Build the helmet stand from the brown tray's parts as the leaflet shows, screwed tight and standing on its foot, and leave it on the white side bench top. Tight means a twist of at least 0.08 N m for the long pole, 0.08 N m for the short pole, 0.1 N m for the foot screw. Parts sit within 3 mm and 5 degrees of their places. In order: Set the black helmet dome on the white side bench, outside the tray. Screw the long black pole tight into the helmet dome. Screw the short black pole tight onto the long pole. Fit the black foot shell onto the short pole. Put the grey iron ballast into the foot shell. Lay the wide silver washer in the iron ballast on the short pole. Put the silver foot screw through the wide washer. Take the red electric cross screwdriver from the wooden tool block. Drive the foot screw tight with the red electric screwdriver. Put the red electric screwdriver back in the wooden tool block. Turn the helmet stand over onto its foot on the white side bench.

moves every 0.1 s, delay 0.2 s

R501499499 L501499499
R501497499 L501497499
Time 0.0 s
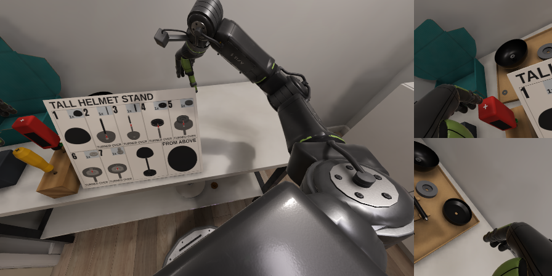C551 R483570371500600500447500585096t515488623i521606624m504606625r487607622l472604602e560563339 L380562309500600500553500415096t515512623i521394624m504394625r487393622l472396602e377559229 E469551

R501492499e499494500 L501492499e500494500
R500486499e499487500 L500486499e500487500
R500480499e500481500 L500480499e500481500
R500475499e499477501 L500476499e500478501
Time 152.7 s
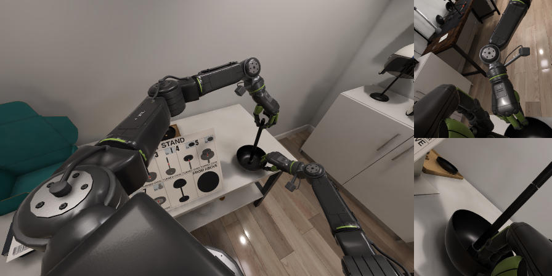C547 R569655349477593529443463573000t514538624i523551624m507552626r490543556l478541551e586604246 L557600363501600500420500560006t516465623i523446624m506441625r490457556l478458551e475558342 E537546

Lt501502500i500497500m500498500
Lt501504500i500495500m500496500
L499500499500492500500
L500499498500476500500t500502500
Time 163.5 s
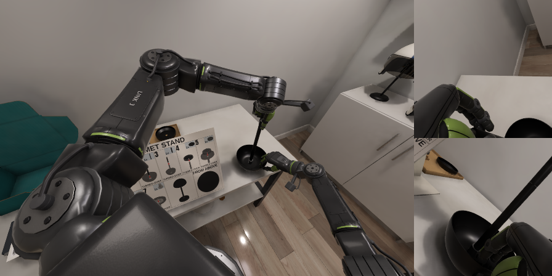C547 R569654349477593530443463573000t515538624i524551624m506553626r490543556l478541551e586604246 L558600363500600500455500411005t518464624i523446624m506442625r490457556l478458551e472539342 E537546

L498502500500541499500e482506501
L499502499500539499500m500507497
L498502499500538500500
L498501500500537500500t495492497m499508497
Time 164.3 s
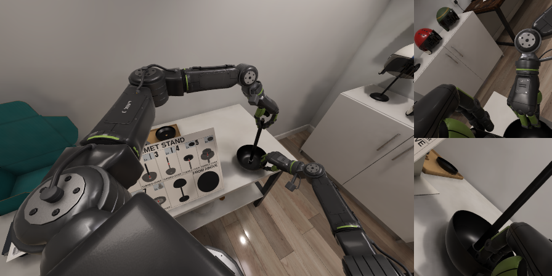C547 R569654349477593529443463573000t515538624i524551625m506553626r490543556l478541551e586604246 L557600363500600500401500513004t517463623i523447624m506441625r490457556l478458551e462550344 E537546

L499501500500546500500
L499501499500541501500t496494498m500506498
L499501498500527501500t499498499m500503499
L499500498501511501500t500501500i500499500m500499500
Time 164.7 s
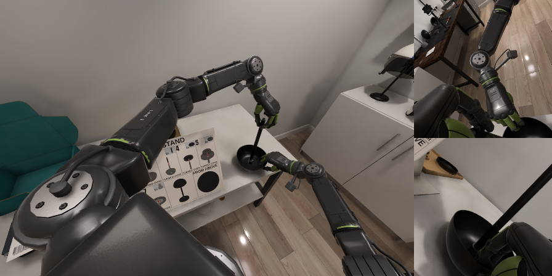C547 R569655349477593529443463573000t514538624i523551624m506553626r490543556l478541551e586604246 L557601363501600500430501572004t517463623i523447624m506441625r490457556l478458551e478558342 E537546

L498500499501503500500t500503500i500497500m500497500
L498500499500499500500t500505500i500494500m500496500
L499500499500485500500t499507501i501492501m500495500r500501502l500501501
L500499498500468500500t499505501i501492502m500496500r500502506l501502505
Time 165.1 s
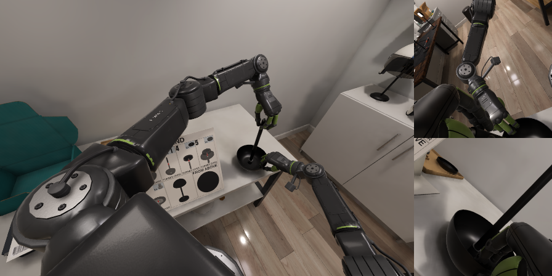C547 R569655349477593529443463573000t514538624i522551624m506553626r490543556l478541551e586604246 L556601363501600500443500582009t517466623i523445624m506438625r490457556l478458551e488557339 E537546

L498499497500459500500m500498500r500501504l500501504e451503512
L499498497500455499500t499501500i500497501r500503504l500501503
L500498497500454499500i500498500m500501500r500502504l500500502
L501498497499455499500
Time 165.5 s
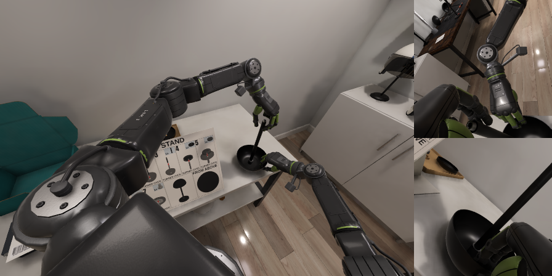C547 R569655349477593529443463573000t514538624i522551624m506552626r490543556l478541551e586604245 L556601363499600501412499548022t516471624i524436625m506433625r490459561l478460555e473559342 E537546

L501498497499458499500l500500502
L501499497500459499500r500499501
L501499498500459500500r500499501l500500502
L501499498500457500500r500499501
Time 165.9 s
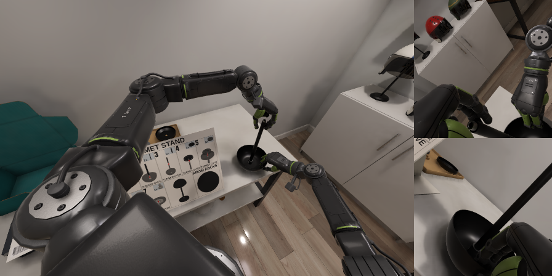C547 R569655349477593529443463573000t514538624i522551624m506552626r490543556l478541551e586604246 L557601363500600500401500485022t516471624i524435625m506434625r490461564l478460557e460556344 E537546

L501498498500454500500l501500501
L501498499500450500500r500500501
L501499500500446500500
L501499500500444500500
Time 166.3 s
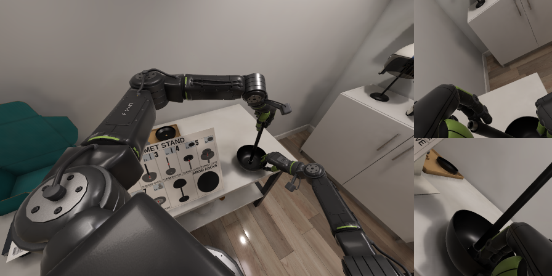C547 R569655349477593529443463573000t514538624i522551624m506552626r490543556l478541551e586604246 L557601363500600500430500428022t516471624i524435625m506434625r490460566l479460559e461553344 E537546

L501499500500443501500e552498490
L500499500500443501500
L500499500500443501500e555500481
L499500499499443501500e553493478
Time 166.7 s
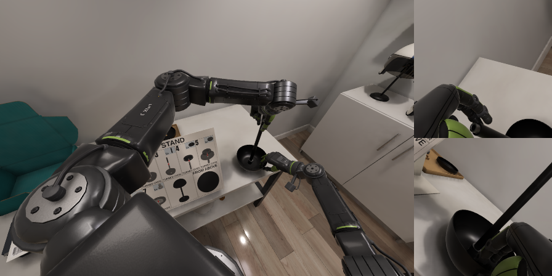C547 R569655349477593529443463573000t514538624i522551624m506552626r490543556l478541551e586604246 L557601363501600500505500400022t516471624i524435625m506434625r490460566l479460559e478552342 E537546

L498499498499444501500t499496500i500505500m500505500e551484474
L498497499500450501500e546486472
L498497499501456501500t500496500i500505500m500505500
L499497499501469500500t501499500i500501500m500500499e532502476
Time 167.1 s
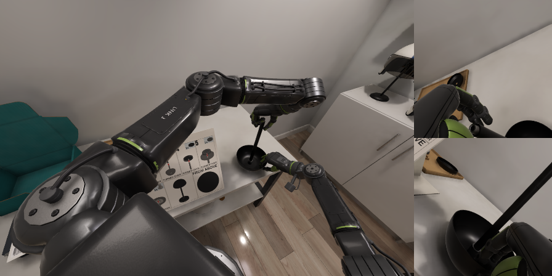C547 R569655349477593530443463573000t514538624i522551624m506552626r490543556l478541551e586604246 L557602363501600500576499435018t515470624i524437625m506437625r490460566l479460559e499549333 E537546

L498500498500486500500t501495498i499501499m500501499r500500499
L498498499t501490497i499503498m500503498r500500497l500500497
Lt501487496i499505498m500505498
Lt501492497i500503499r500500497
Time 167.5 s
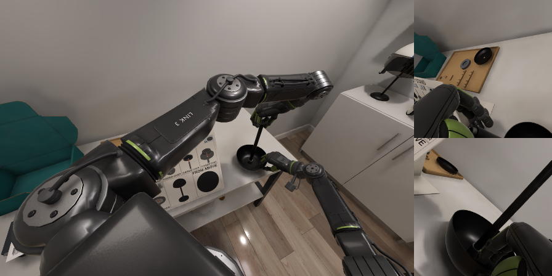C547 R568654349477593530443463573000t514538624i522551624m506552626r490543556l478541551e586604246 L557601364500600500594500467012t515467624i523441625m506439624r490460566l479460559e510547325 E537546

Lt500493498i500502500r500500497l501499498
L499499499500504500500t500490497i500502500m499507498l501499498
L499499499500519500500t501485495i499504499m499509497r499500497l500500498
L499499498500535500500t501484494i499504498m499510496l500500498
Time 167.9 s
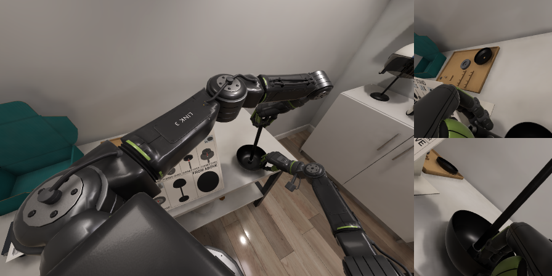C547 R569654349477593530443463573000t514538624i522551624m506553626r490543556l478541551e586604246 L557601363500600500594500466008t516465623i523445624m506439624r491460561l479460555e511547325 E537546

L498500498500545500500t500482493i499505498m500511495r500499497l500500498
L498500498499552500500l500499498e459486522
L499500498499555500500r500499498l500499498
L499500498500556500500t497483494r500499498
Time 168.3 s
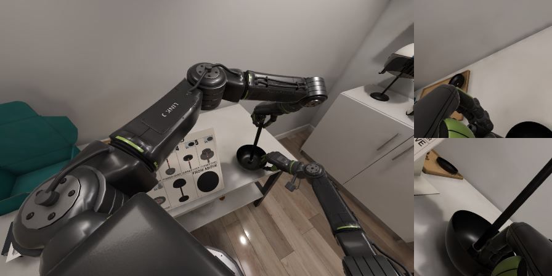C547 R569654349477593530443463573000t514538624i522551624m506553626r490543556l478541551e586604246 L557601363500600501563500423005t518463623i522446623m506441624r490459558l479459553e500544333 E537546

L499500497500556500500e452495515
L499500497499557500500
L499501498499556500500r499498499
L498501499500555499500e459506506
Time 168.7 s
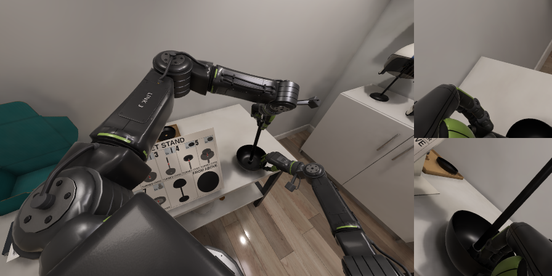C547 R569655349477593530443463573000t514538624i522551624m506553626r490543556l478541551e586604246 L557601363500600500486500401005t518463623i523446623m506441624r490458556l478459551e480540340 E537546

L498501499500551499500e469503503
L498500499500545499500t496484493
L499500500500539499500
L500500501500538499500
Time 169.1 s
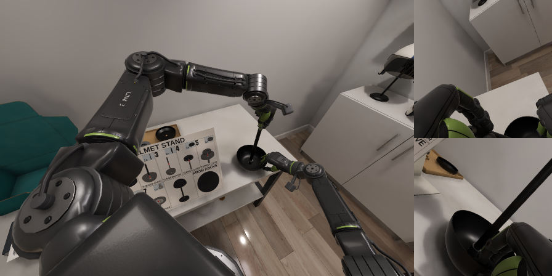C547 R569655349477593529443463573000t514538624i522551624m506553626r490543556l478541551e586604246 L557601362500600500420500440004t518463623i523446623m506441624r490457556l478458551e463541343 E537546

L500500501500537500500t493485494
L500499500500536500500e510524502
L500499499500539500500e516533500
L500499500500544500500t491487494m500511495e529537498
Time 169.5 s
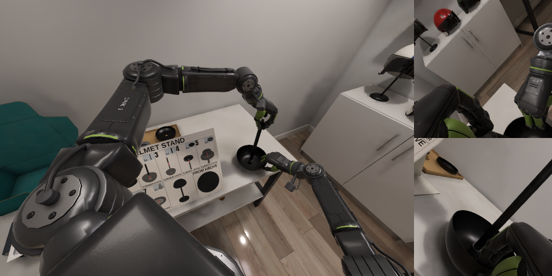C547 R569655349477593529443463573000t514538624i522551624m506553626r490543556l478541551e586604246 L557601363500600501400500490003t520461623i523446623m506441624r490457556l478458551e459547344 E537546

L500499500500547500500t490491496i500502499m500510496
L500499500500546500500t491490495i500502499m499511495
L500499500500544501500t503489495i500503499m499507497
L500499500500536501500t506489496i499504499m499506498
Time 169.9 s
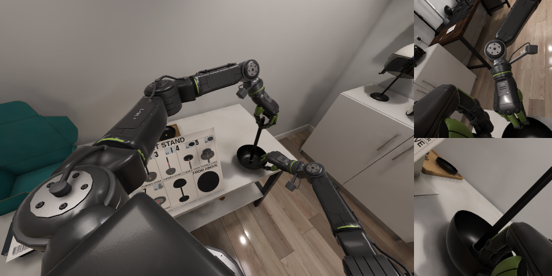C547 R569654349477593530443462573000t514539624i523551624m506553626r490543556l478541551e587604246 L557601363501600501415500552000t512456620i522448622m506445623r490457556l478458551e470558343 E537546

L500498499500520501500
Lt504492497i499503499m500505498r500500501
Lt503503501i500496501m500499500r500500503l500500501
Lt502516504i501487502m501489502r500502507l501502506
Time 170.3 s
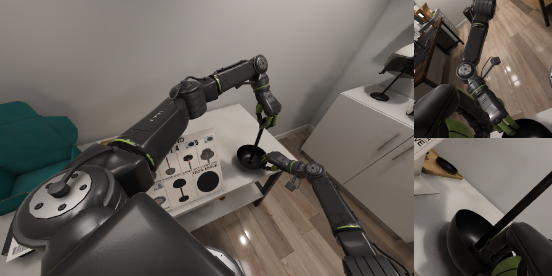C547 R569654349477593530443462573000t514539624i523551624m506553626r490543556l478541551e586604246 L556601363501600499443501582000t513453620i522448623m505445623r490457556l478458551e488557339 E537546

Lt501522504i501487502m500486502r500502505l501502505
Lt500518503i501487501m500487501r500501503l500501503
Lm500491500r500500502l500500502
Lm500497500r500500502
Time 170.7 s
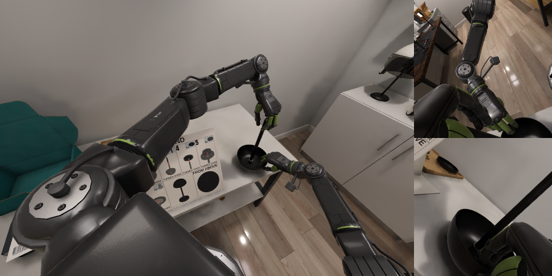C547 R569655349477593529443463573000t514538624i522551624m506553626r490543556l478541551e586604245 L556601363500600500443500582022t515471624i523435625m506433625r490459562l479460556e489557338 E537546

Lm500501500r500500502
Lt500501500r500500502l500500502
hold
Lr500501501
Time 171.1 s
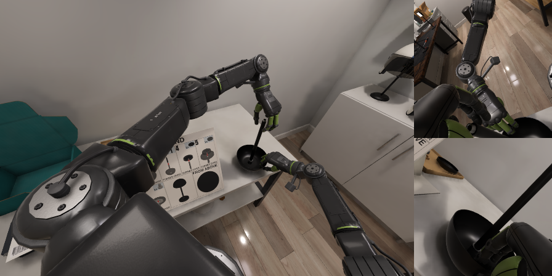C547 R569655349477593529443463573000t514538624i522551624m506553626r490543556l478541551e586604245 L556601363500600500443500582032t515476624i524430625m506429625r490459564l478460558e488557338 E537546

Lr500501501l501500501
Rt501510497
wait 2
L499498497
L499498496
hold
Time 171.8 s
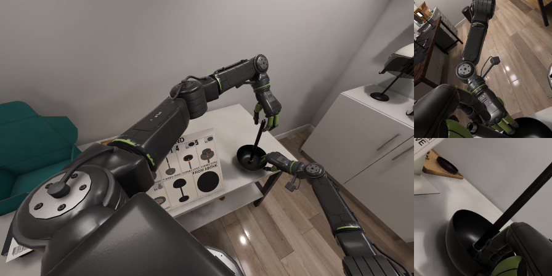C547 R569655349477593529443463573000t514538624i522551624m506552626r490543556l478541551e586604245 L556601363500600500443500582032t515477624i524430625m506429625r490460566l479461560e488557338 E537546

hold
L500499498
L500498498
L500489498
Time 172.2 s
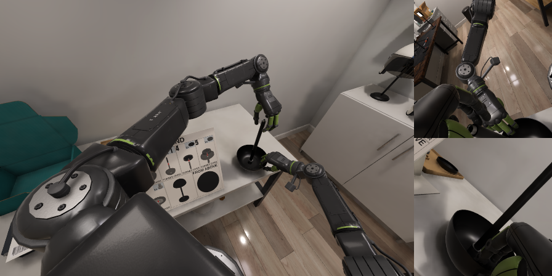C547 R569655349477593529443463573000t514538624i522551624m506552626r490543556l478541551e586604245 L556601363500600500443500582032t515477624i524430625m506429625r490460566l479461560e488557339 E537546

L499476498
L501469499501496501500
L503468501501492503500
L505473503501487505500
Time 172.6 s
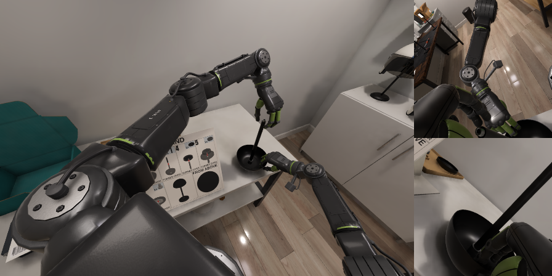C547 R569655349477593529443463573000t514538624i522551624m506552626r490543556l478541551e586604245 L556595363500600500443500582032t515477624i524430625m506429625r490460566l479461560e488555338 E537546

L507479505501484506500
L508483505501482506500
L508484505501482506500
L508484506501482506500
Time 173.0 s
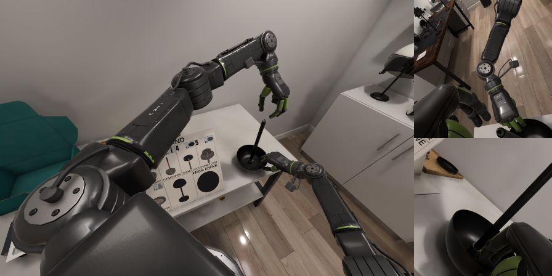C547 R569655349477593529443463573000t514538624i522551624m506552626r490543556l478541551e586604245 L559584365492600500428494569032t515477624i524430625m506429625r490460566l479461560e491548337 E537546

L507485506502482506500
L505486506502482506500
L502487507502481506500
L499489508502482505500
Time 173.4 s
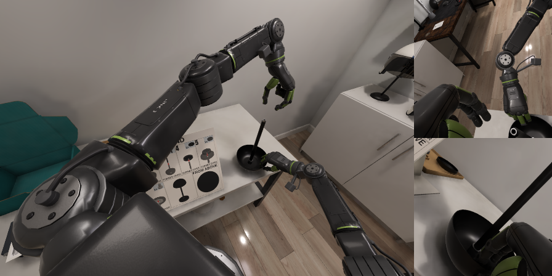C547 R569655349477593529443463573000t514538624i522551624m506552626r490543556l478541551e586604245 L562578369483599498413486547032t515477624i524430625m506429625r490460566l479461560e497542333 E537546

L497491509503482505500
L495494509503482505500
L493495509503481504500
L490497510504481504500
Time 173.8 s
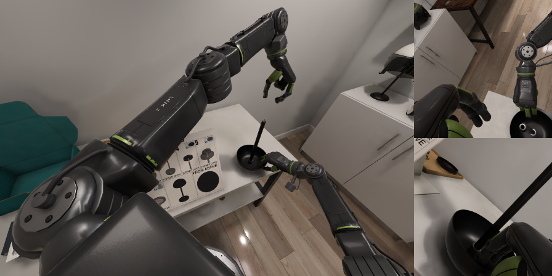C547 R569655349477593529443463573000t514538624i522551624m506552626r490543556l478541551e586604245 L562574373476597495405477521032t515477624i524430625m506429625r490460566l479461560e502538330 E537546

L487499512504482503500e482497510
L486501513504482503500
L484503513504481503500
L484504513505482502500
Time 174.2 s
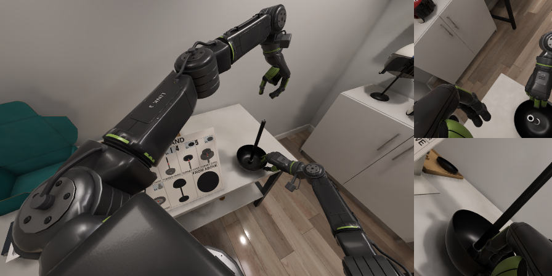C547 R569655349477593529443463573000t514538624i522551624m506552626r490543556l478541551e586604245 L558574379472596493404471493032t515477624i524430625m506429625r490460566l479461560e496536333 E537546

L483504514505482502500
L483503514505482502500
L482504514505482503500
L481504514505481503500
